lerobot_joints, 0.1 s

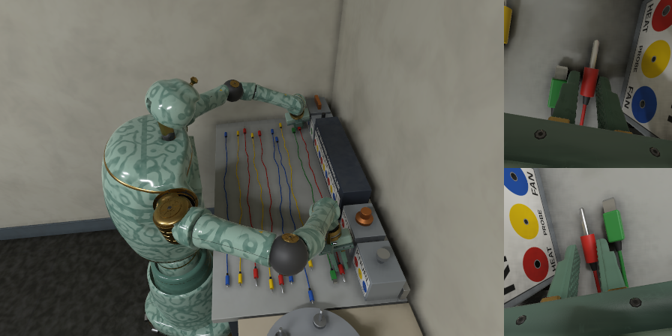R joints 110 42 -122 97 -140 95 -44, 559 -335 22, 18 -43 -88, -95 17 -27, 21. L joints 102 36 -116 53 101 -75 129, 683 435 18, 23 36 -91, 97 -17 17, 20. Torso joints 239. Base. Camera 217 -813 989, 12 72 -68, 97 -23 -7
{"right_j1.pos": 110.3, "right_j2.pos": 42.0, "right_j3.pos": -122.1, "right_j4.pos": 97.4, "right_j5.pos": -139.6, "right_j6.pos": 94.5, "right_j7.pos": -43.9, "right_grip.pos": 19, "left_j1.pos": 101.9, "left_j2.pos": 35.5, "left_j3.pos": -116.2, "left_j4.pos": 53.1, "left_j5.pos": 100.5, "left_j6.pos": -74.9, "left_j7.pos": 128.8, "left_grip.pos": 18, "t1.pos": 239.3, "forward.pos": 0.0, "left.pos": 0.0, "turn_left.pos": 0.0}

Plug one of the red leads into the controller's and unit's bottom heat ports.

{"right_j1.pos": 109.8, "right_j2.pos": 41.7, "right_j3.pos": -122.0, "right_j4.pos": 96.1, "right_j5.pos": -138.3, "right_j6.pos": 94.3, "right_j7.pos": -45.3, "right_grip.pos": 19, "left_j1.pos": 100.3, "left_j2.pos": 31.4, "left_j3.pos": -115.2, "left_j4.pos": 45.1, "left_j5.pos": 107.1, "left_j6.pos": -83.2, "left_j7.pos": 124.1, "left_grip.pos": 18, "t1.pos": 239.1, "forward.pos": 0.0, "left.pos": 0.0, "turn_left.pos": 0.0}
